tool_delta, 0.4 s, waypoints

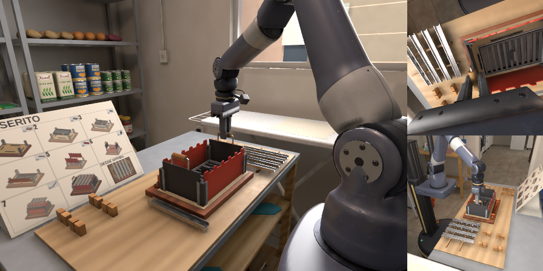R 72 267 816, 1 100 3, -58 3 -81, 15. Base. Camera 427, 0 31 95, 100 1 0

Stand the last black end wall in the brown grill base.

R500501500500500500515 B500500500
